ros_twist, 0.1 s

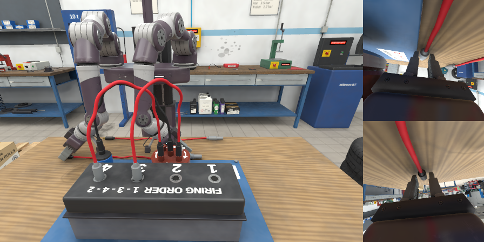R 423 -283 23, 0 -71 -71, 100 1 0, 29. L 418 204 26, -2 72 -70, -100 -1 1, 26. Base. Camera 1003 199 425, -91 -3 -41, -3 100 -1

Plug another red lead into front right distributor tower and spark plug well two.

right_twist: {linear: {x: 0.000, y: 0.000, z: 0.000}, angular: {x: 0.00, y: 0.00, z: 0.00}}
right_gripper: {position: 0.029}
left_twist: {linear: {x: -0.001, y: -0.001, z: -0.008}, angular: {x: 0.00, y: 0.00, z: 0.00}}
left_gripper: {position: 0.026}
cmd_vel: {linear: {x: 0.000, y: 0.000}, angular: {z: 0.00}}
